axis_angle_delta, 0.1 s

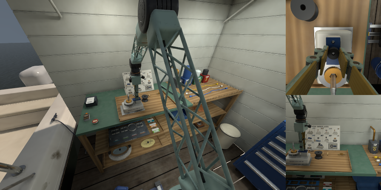R 859 -26 165, 0 0 -100, -99 13 0, 30. Base. Camera 64 181 722, 79 -27 -55, -33 -94 0

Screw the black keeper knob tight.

position: 0.0 0.0 0.0; rotation: 0.00 0.00 -1.00 20.1; gripper: 1.7
base: 0.0 0.0 0.0
